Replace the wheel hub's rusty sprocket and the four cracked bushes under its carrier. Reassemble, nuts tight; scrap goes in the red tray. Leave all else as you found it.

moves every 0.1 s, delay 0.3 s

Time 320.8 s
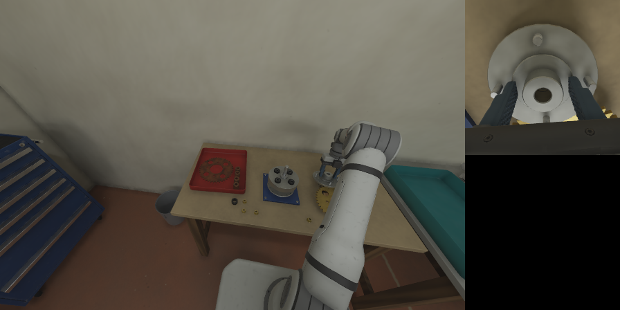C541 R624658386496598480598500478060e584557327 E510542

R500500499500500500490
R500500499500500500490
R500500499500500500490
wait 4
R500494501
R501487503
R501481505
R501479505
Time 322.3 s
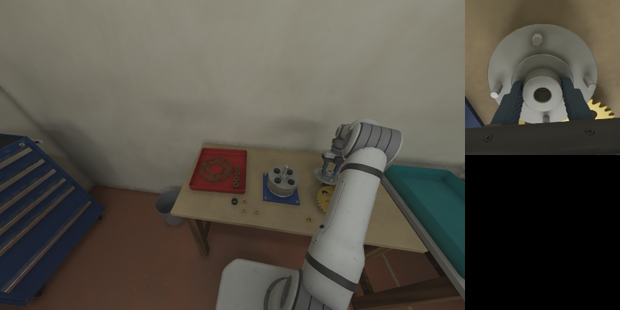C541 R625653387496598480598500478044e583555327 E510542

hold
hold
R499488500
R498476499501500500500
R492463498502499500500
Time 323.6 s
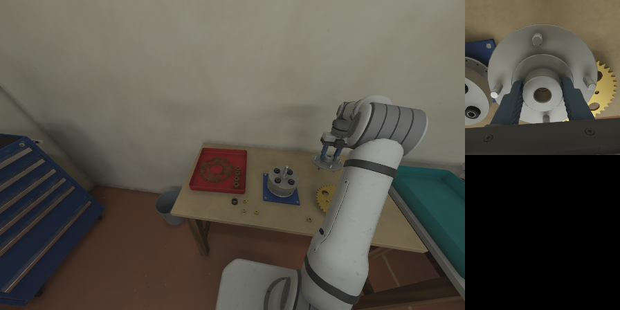C541 R609623385498599487598500480044e570536314 E510542

R449477489504499500500
R449478489504498500500
R450482490503498499500
R456491491503499499500
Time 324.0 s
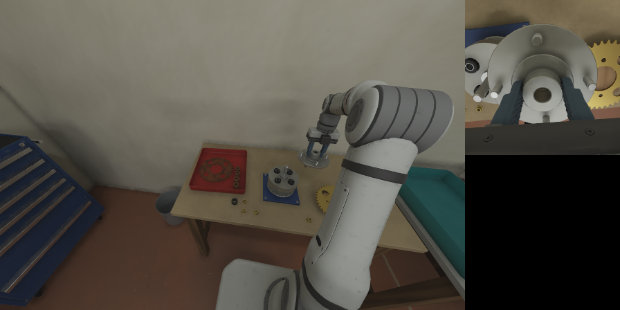C541 R590615382499600492598500482044e557525303 E510542

R465502493502499500500
R480516496502499501500
R491525499
R497526499
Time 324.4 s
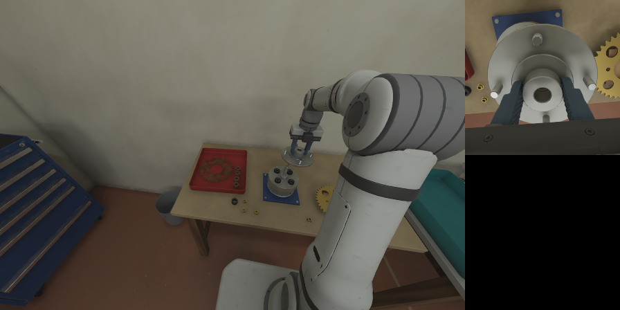C541 R567607377500600498599499484044e548518292 E510542

R499519499
R500509499
hold
hold
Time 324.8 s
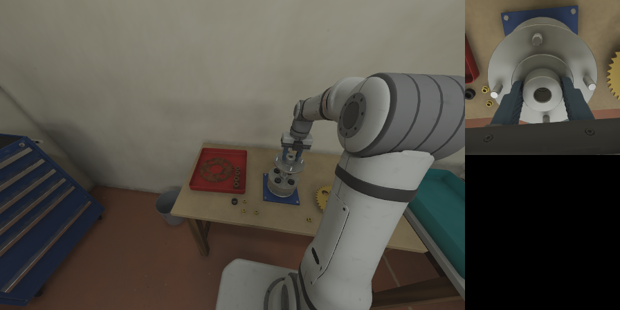C541 R561617376500600500599500485044e546518293 E510542

hold
hold
R500504500
R500511500
R499515500
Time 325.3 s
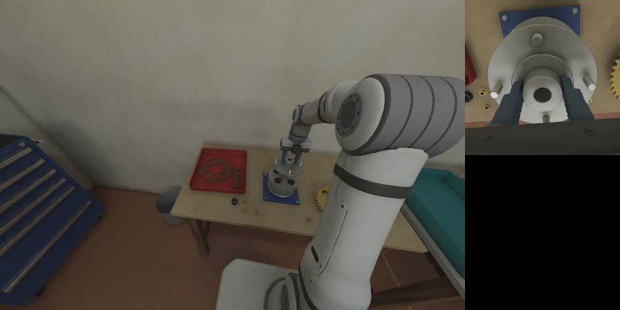C541 R561620376500600500599500485044e546519294 E510542

R499515499
R500514499
R500512499
R500506500
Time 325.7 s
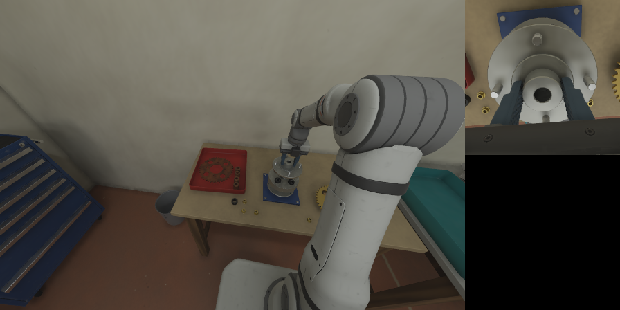C541 R561625376500600500599500485044e547520296 E510542

hold
R500497499
hold
hold
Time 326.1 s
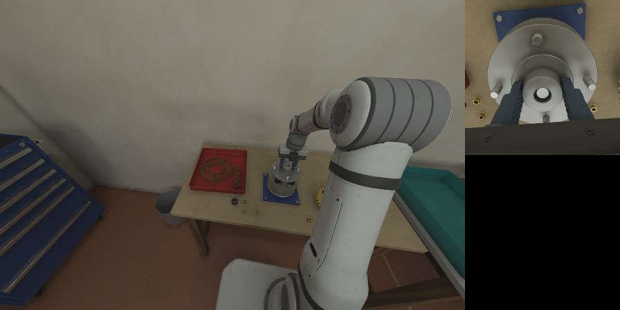C541 R561630376500600500599500485044e547521299 E510542

hold
R500499500
R500501500
R500503499
R500503499
R500503499
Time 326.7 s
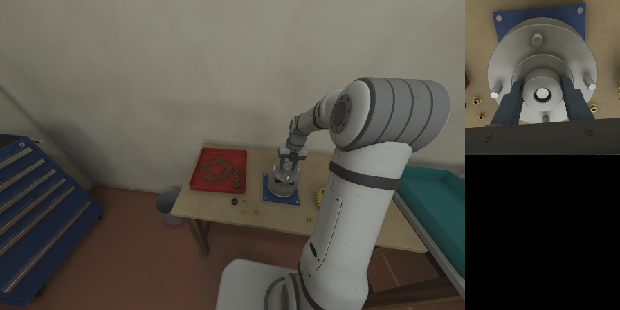C541 R561631376500600500599500485044e547521299 E510542

R500503500
R500505500
R500507499
R500507499
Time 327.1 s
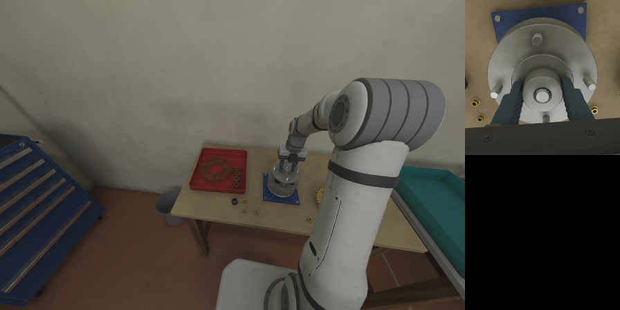C541 R561633376500600500599500485044e547522300 E510542

R500508499500500500500
R500508499
R499508499
R500508499
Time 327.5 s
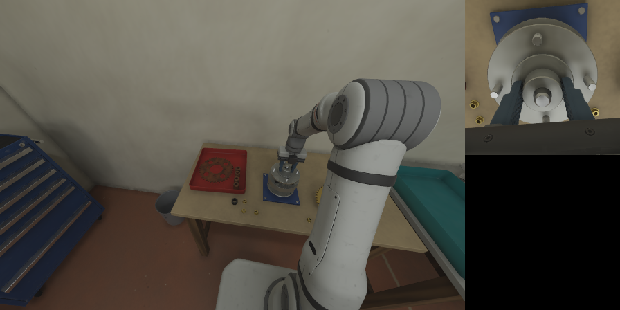C541 R561635376500600500599500485044e548522301 E510542

R500508499
R500508499
R500508499
R500508499
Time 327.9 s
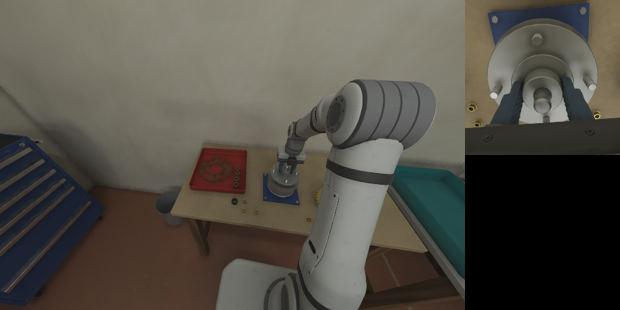C541 R561637376500600500599500485044e548523302 E510542

R500511499
R500513499
R500516499
R500518499
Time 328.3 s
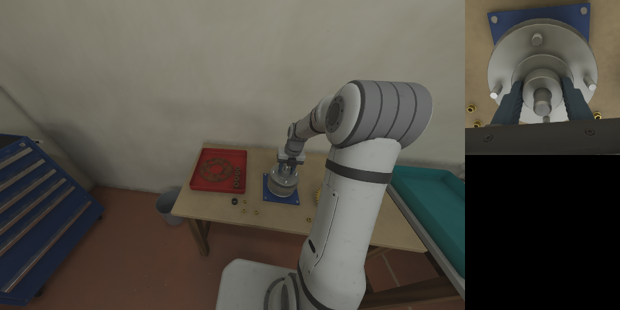C541 R561638376500600500599500485044e548523303 E510542

R500519499
R500499501500500500500
R500499500
R500499500500500500500
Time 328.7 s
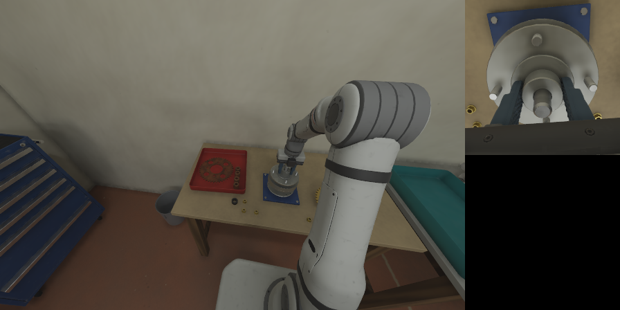C541 R561639377500600501599500485044e548523304 E510542

hold
hold
hold
R500498500
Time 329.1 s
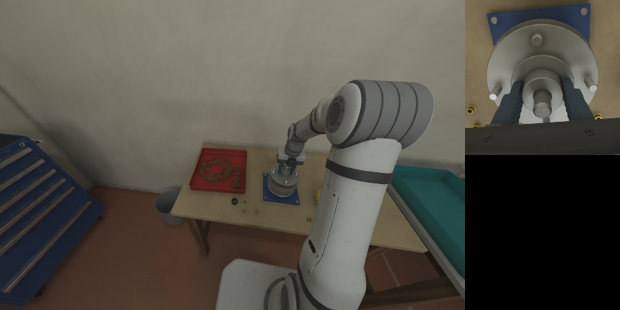C541 R561638376500600501599500485044e548523303 E510542

hold
hold
hold
R500500500500500500510
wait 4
R500500499
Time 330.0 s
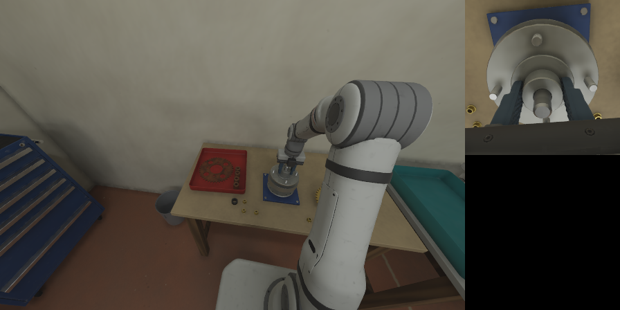C541 R561638376500600501599500485045e548523303 E510542

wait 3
R500490499
R500479499499501500500
R504468497499502500500
R511464494500503500500
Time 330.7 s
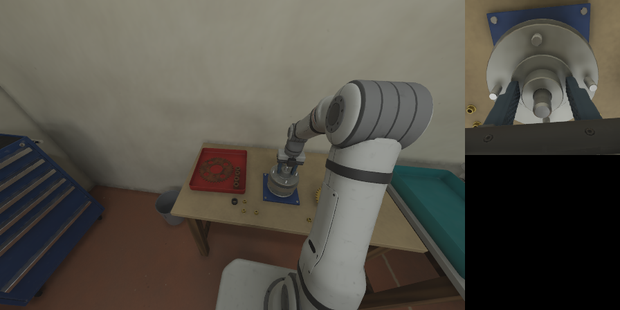C541 R561638376500600501599500485054e548523303 E510542

R523473488500504500500
R534487482500505500500
R541502479500506500500
R544512477500506500500
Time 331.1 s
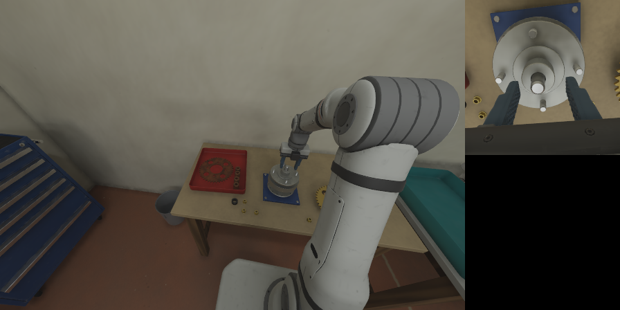C541 R562628375500600500599500483054e548520296 E510542

R545518477500505500500
R545522478500505499500
R544523478499506499500
R543522477499506500500
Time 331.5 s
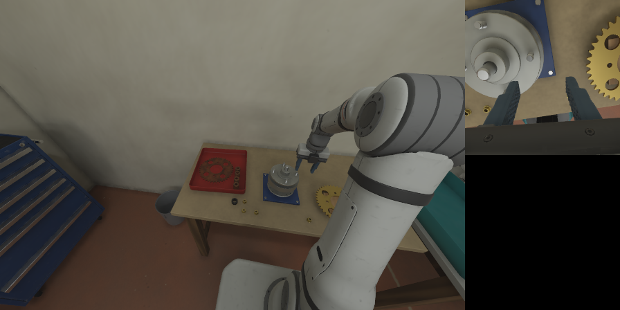C541 R579625366500600500597501474054e552518291 E510542

R544522477500506500500
R544522478500505499500
R542521479500505499500
R538519480500505499500
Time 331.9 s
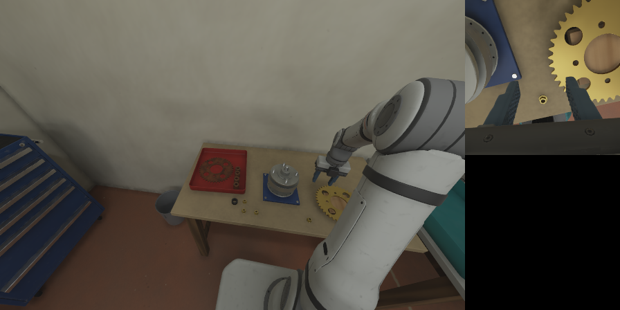C541 R596634358500600500595500467054e561520292 E510542

R530515484500504499500
R520510489500503499500
R510505495
hold
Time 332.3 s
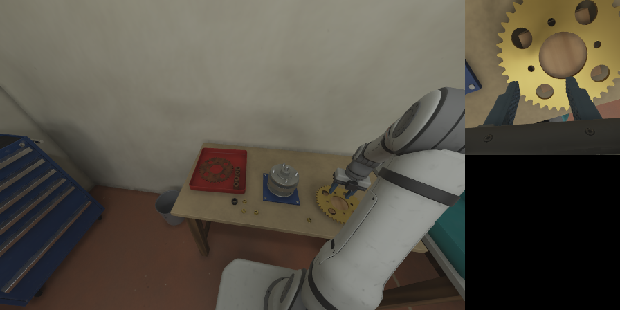C541 R616644347500600500591500459054e571524294 E510542

hold
hold
hold
R501510504500500500484
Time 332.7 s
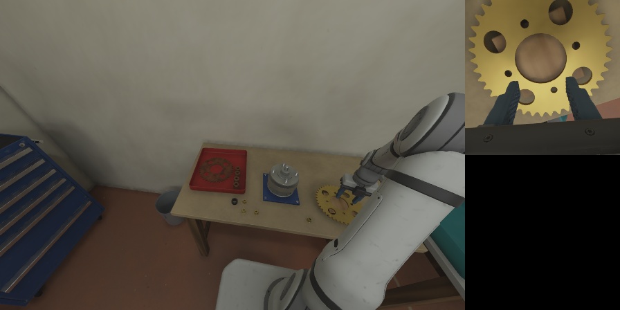C541 R621647344500600500590500457054e575525294 E510542

R503521508
R504529509
R504530507
R502523504500500500500
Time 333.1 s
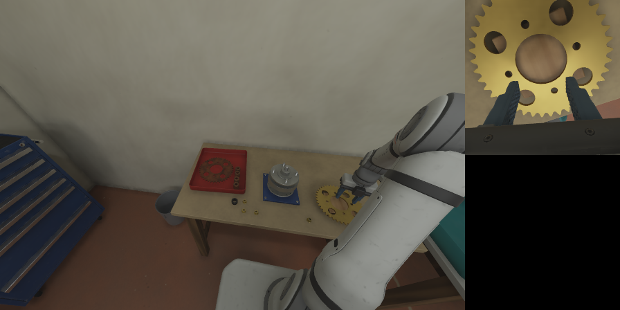C541 R622648345501600500590500457053e575526295 E510542

R501515502
R500506500
hold
hold
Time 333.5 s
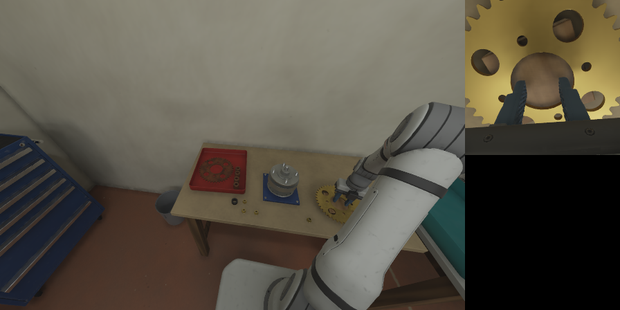C541 R623660348500600500590500457038e581532302 E510542

hold
R500500500
R500500500500500500532
R500500500500499500500
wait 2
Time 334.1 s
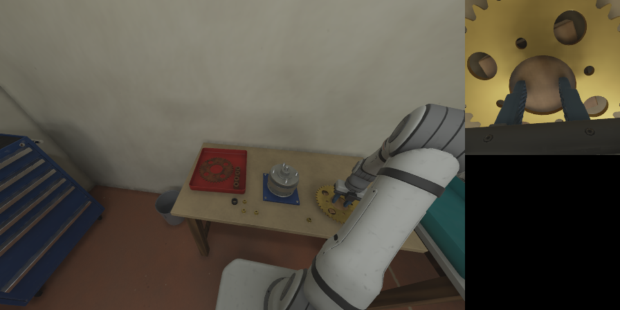C541 R623662348500600500590500457038e582533302 E510542

R500500500500501500500
hold
hold
hold
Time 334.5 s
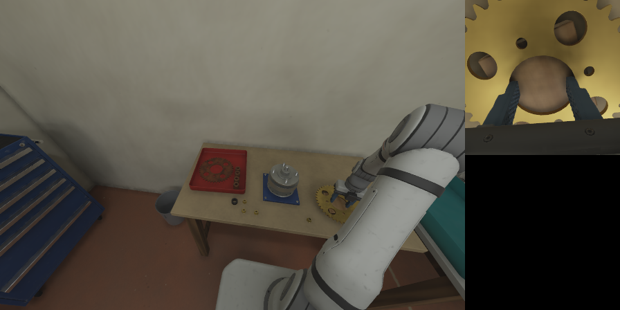C541 R623662348500600500590500457054e582533302 E510542

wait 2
R500494500
R499487500
R498475501
R496466502
R490459505
R483456507
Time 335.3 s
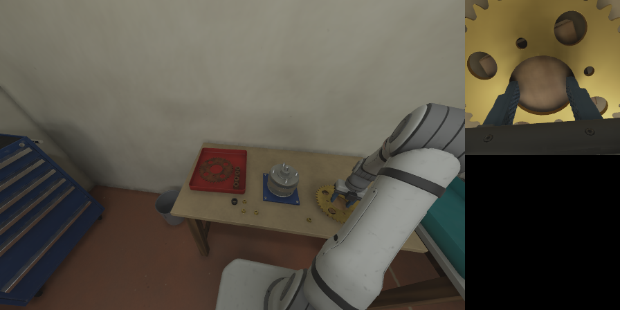C542 R623660348500600500590500457054e581532301 E510542

R475456510
R470460513
R465466516
R461470517
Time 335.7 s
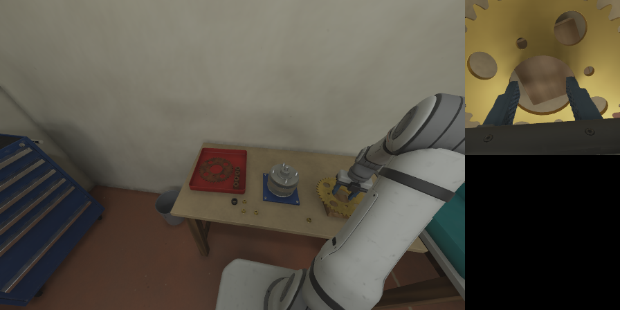C541 R618645350500600500590500457054e573526296 E510542

R458474518
R457477519500501500500
R456481519
R456482519
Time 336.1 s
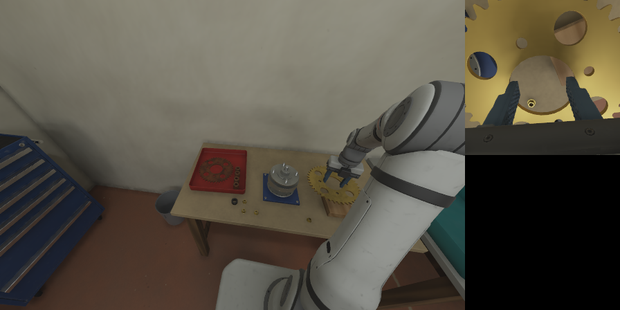C541 R604631356500600500590500457054e562520291 E510542

R456482519
R456483520
R457486520
R459491518501500501500
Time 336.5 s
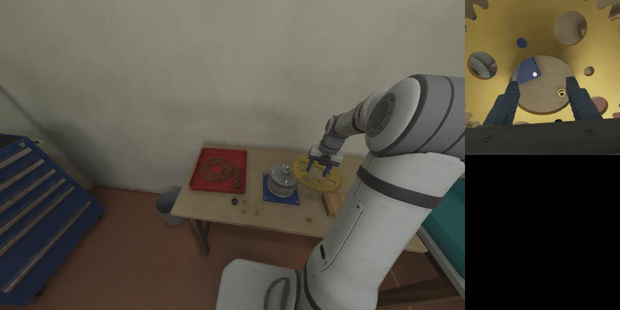C541 R586624364501600499590499456054e554518290 E510542

R467500514
R476510510
R486520506500500500500
R494526503
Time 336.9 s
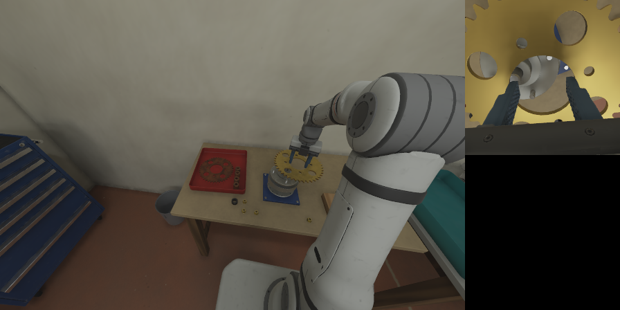C541 R568619373500600500590500455054e548518292 E510542

R499523500
R500515499
R500506499
hold
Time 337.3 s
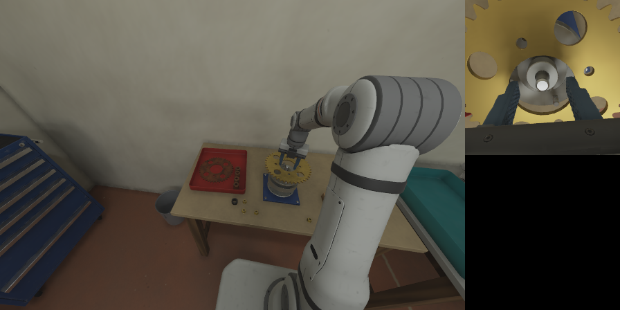C541 R561628376500600500589500455054e547520298 E510542

hold
hold
hold
hold
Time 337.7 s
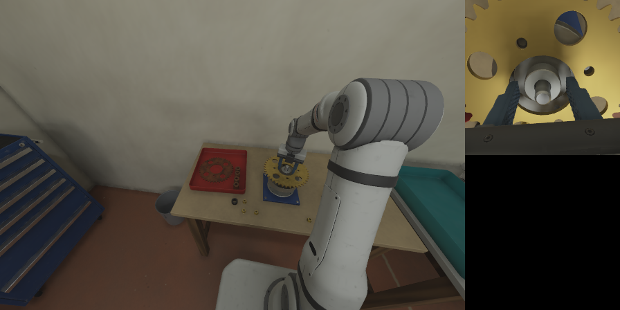C541 R561633376500600500589500455054e547522300 E510542

R500496499
R500496498500499500500
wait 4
R500498500
R500500500
R500502499
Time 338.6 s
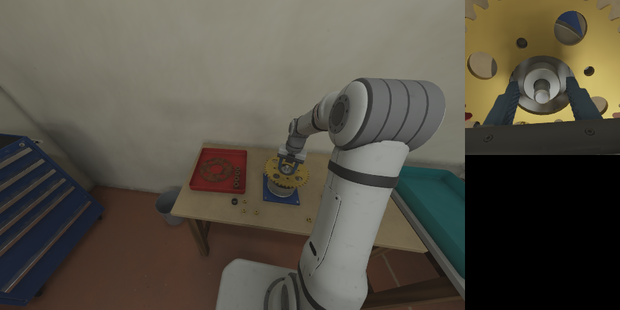C541 R561633375500600500590500456054e547522300 E510542

R500502499
R500501499
R500502499
R500501499
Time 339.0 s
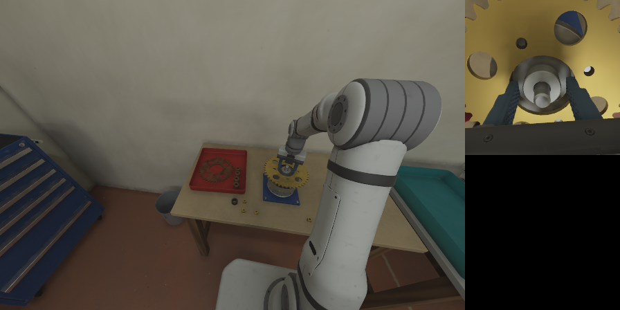C541 R561635376500600500590500456054e547522301 E510542

R500501499
R500502499
R500502499
R500502499
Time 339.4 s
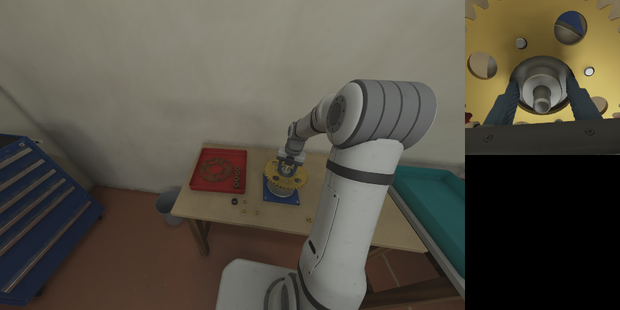C541 R561637375500600500590500456054e548523302 E510542

R500502499
R500505499
R500507499
R500500500
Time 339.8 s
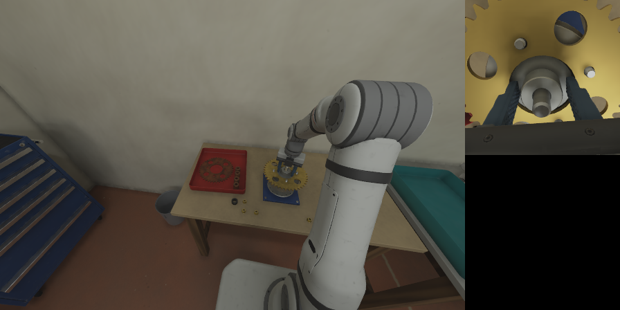C541 R561638376500600500590500456054e548523303 E510542

hold
hold
hold
hold
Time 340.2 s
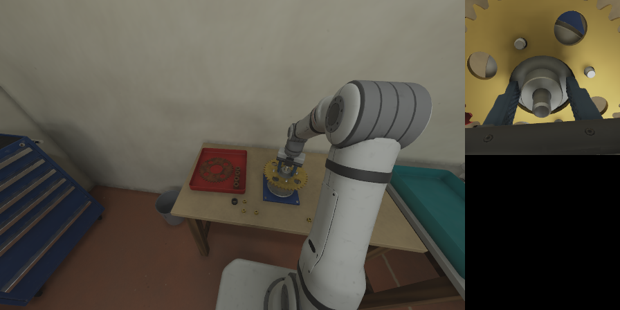C541 R561638376500600500590500456054e548523303 E510542

hold
hold
R500500499500500500491
hold
R500500499501500500495
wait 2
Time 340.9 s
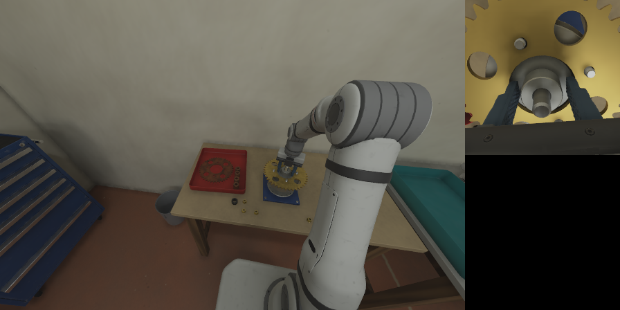C541 R561638376500600500590500456054e548523303 E510542

hold
hold
hold
R500489500
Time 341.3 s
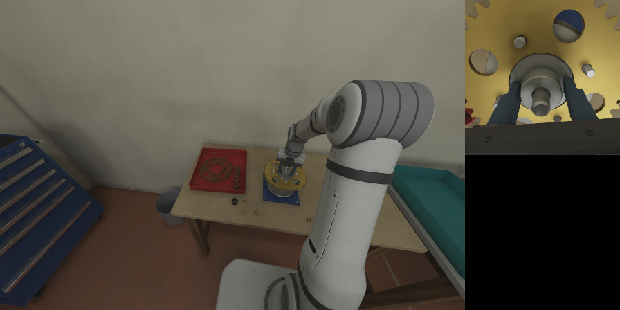C541 R561638376500600501590500456048e548523303 E510542

R499477500
R495467497500498500500
R489467493500497500500
R477479485500496500500
R467495478499495500500
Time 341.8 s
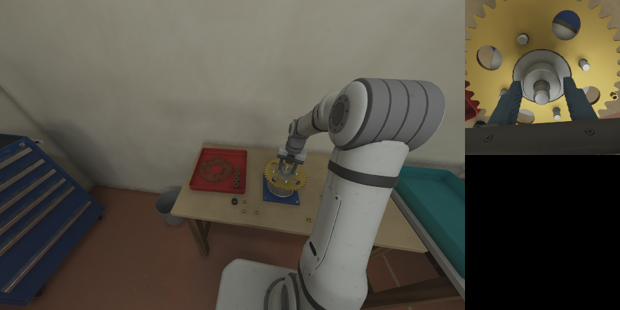C541 R560632375500600500590500457048e547522300 E510542

R460509474499494500500
R458519473500494500500
R458524473500494500500
R458526473500494500500
